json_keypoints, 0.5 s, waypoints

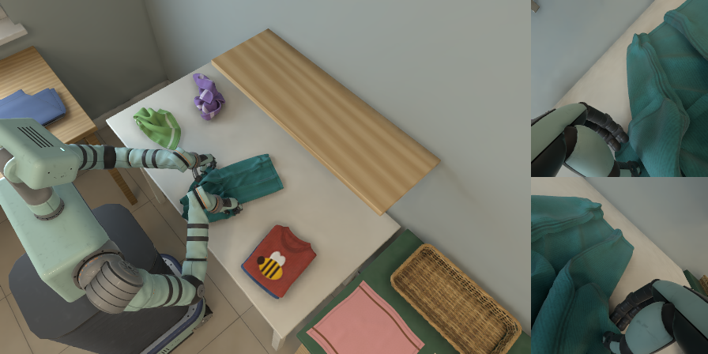R 472 -104 13, 0 0 -100, 91 -41 0, 11, tips 13 29 103, 18 52 105, 4 53 105. L 518 101 14, 1 1 -100, -98 -17 -1, 24, tips 13 -21 104, 18 -58 105, 3 -58 105. Base. Camera 176 -643 1276, 34 39 -86, 76 -65 0
{"right": {"points": [471.8, -104.0, 133.2, 458.2, -97.7, 13.2, 486.4, -110.2, 13.3], "thumb": [13.4, 29.0, 102.8], "index": [17.5, 51.9, 104.6], "middle": [3.5, 52.9, 104.6]}, "left": {"points": [517.4, 100.5, 133.5, 496.5, 97.3, 13.4, 539.7, 105.0, 13.7], "thumb": [12.7, -21.4, 104.3], "index": [17.9, -58.0, 105.4], "middle": [2.9, -57.8, 105.0]}, "base": [0.0, 0.0, 0.000]}

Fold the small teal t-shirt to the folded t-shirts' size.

{"right": {"points": [469.4, -102.2, 130.7, 460.5, -98.2, 10.7, 478.8, -106.3, 10.7], "thumb": [17.4, 59.1, 86.7], "index": [16.6, 30.2, 94.4], "middle": [3.5, 40.8, 99.4]}, "left": {"points": [514.8, 100.6, 129.7, 497.7, 97.9, 9.7, 531.5, 103.7, 9.7], "thumb": [12.6, -25.1, 104.2], "index": [17.8, -52.0, 105.0], "middle": [3.1, -52.1, 104.8]}, "base": [-0.2, 0.1, 0.000]}
